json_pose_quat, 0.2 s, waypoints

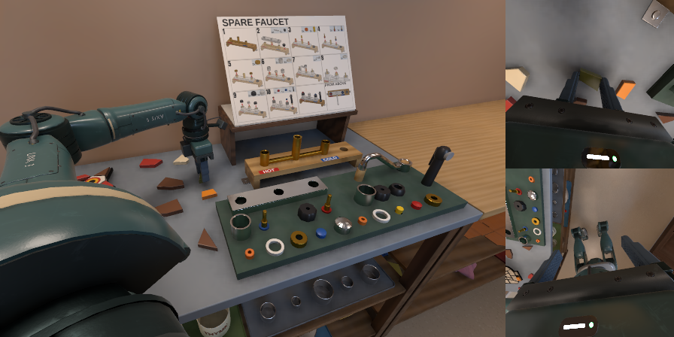R 350 -46 352, 0 0 -100, 0 -100 0, 110. L 389 571 27, 1 -1 -100, -28 -96 0, 39. Base. Head 45 34. Camera 92 63 435, 58 58 -57, 71 -71 0
{"right": {"position": [0.350, -0.046, 0.352], "rotation": [0.000, -1.000, 0.000, 0.001], "gripper": 0.110}, "left": {"position": [0.389, 0.571, 0.027], "rotation": [0.003, 0.990, -0.141, 0.004], "gripper": 0.039}, "base": [0.000, 0.000, 0.000], "head": [0.785, 0.602]}

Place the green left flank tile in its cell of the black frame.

{"right": {"position": [0.349, -0.046, 0.352]}, "left": {"position": [0.375, 0.575, 0.049], "rotation": [0.003, 0.980, -0.201, 0.004], "gripper": 0.034}}
